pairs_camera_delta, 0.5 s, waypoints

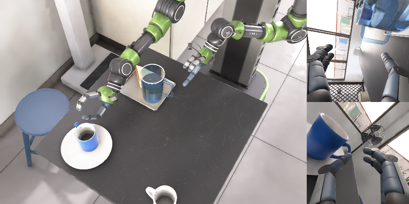R -273 39 1323, -76 53 -37, -38 -83 -41, 26, tips 0 -22 146, 12 21 147, -12 20 146. L 135 -107 1356, -64 70 -31, 1 41 91, 117, tips 0 68 146, 12 -67 146, -12 -67 147. Camera 1212, -2 -56 -83

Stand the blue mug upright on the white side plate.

R: position x=-4 y=-56 z=-12 rotation rx=-0.2 ry=-0.2 rz=+0.2 grip=+1 thumb thumb_x=+0 thumb_y=+0 thumb_z=+0 index index_x=+0 index_y=+1 index_z=+0 middle middle_x=+0 middle_y=+1 middle_z=+1 | L: position x=+0 y=+0 z=+0 grip=-1 thumb thumb_x=+0 thumb_y=+0 thumb_z=+0 index index_x=+0 index_y=+0 index_z=+0 middle middle_x=+0 middle_y=-1 middle_z=+0
